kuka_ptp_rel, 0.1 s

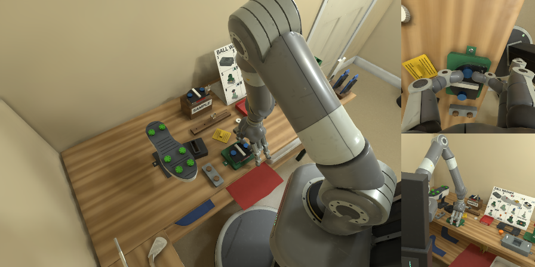R joints 9 46 -35 132 66 29 86, 341 -253 50, 0 0 -100, -94 34 0, 16, tips 0 -22 159, 30 103 173, 0 18 161, -30 94 176. Torso joints 845. Base. Camera 271 315 875, 28 -52 -81, -88 -48 0

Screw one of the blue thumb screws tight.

PTP_REL {A1 -0.25, A2 0.10, A3 -0.22, A4 0.01, A5 0.16, A6 0.15, A7 0.85}
GRIP(1.3)
